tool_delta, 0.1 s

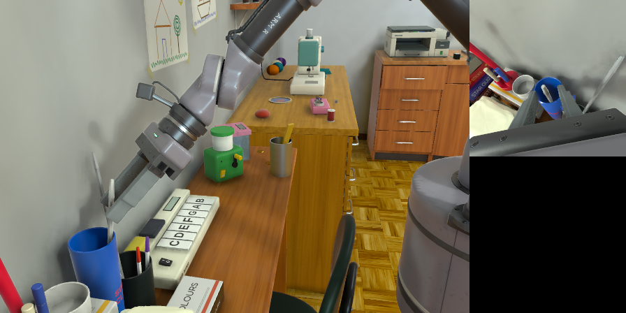R -203 313 569, -67 67 -32, -42 0 91, 40. Camera 571, -1 38 92, 100 3 0

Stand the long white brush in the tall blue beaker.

R500500499
